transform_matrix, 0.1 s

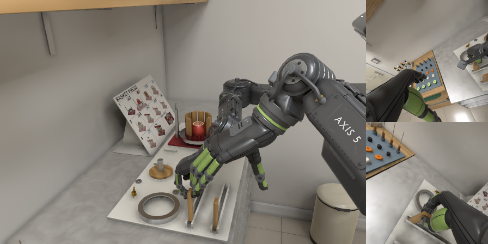R 501 17 119, 0 0 -100, 98 -21 0, 5, tips 15 37 124, 24 56 125, 7 58 125, -10 40 59, -21 40 54. L 405 249 317, 0 -1 -100, -100 -1 0, 96, tips 15 12 123, 21 -106 124, 4 -106 125, -13 -107 122, -28 -104 102. Base. Camera 436 693 626, 10 -92 -39, -99 -10 -4
right matrix: 0.205 0.979 -0.005 0.501 0.979 -0.205 -0.002 0.017 -0.003 -0.004 -1.000 0.119; gripper: 0.005; thumb: 0.015 0.037 0.124; index: 0.024 0.056 0.125; middle: 0.007 0.058 0.125; ring: -0.010 0.040 0.059; little: -0.021 0.040 0.054
left matrix: 0.009 -1.000 -0.004 0.405 -1.000 -0.009 -0.009 0.249 0.009 0.004 -1.000 0.317; gripper: 0.096; thumb: 0.015 0.012 0.123; index: 0.021 -0.106 0.124; middle: 0.004 -0.106 0.125; ring: -0.013 -0.107 0.122; little: -0.028 -0.104 0.102
base: 0.000 0.000 0.000

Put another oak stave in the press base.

right matrix: 0.281 0.960 -0.006 0.501 0.960 -0.281 -0.003 0.000 -0.005 -0.005 -1.000 0.143; gripper: 0.000; thumb: 0.017 0.056 0.118; index: 0.022 0.048 0.122; middle: 0.006 0.050 0.122; ring: -0.010 0.040 0.058; little: -0.021 0.041 0.052
left matrix: 0.009 -1.000 -0.004 0.405 -1.000 -0.009 -0.007 0.249 0.007 0.004 -1.000 0.318
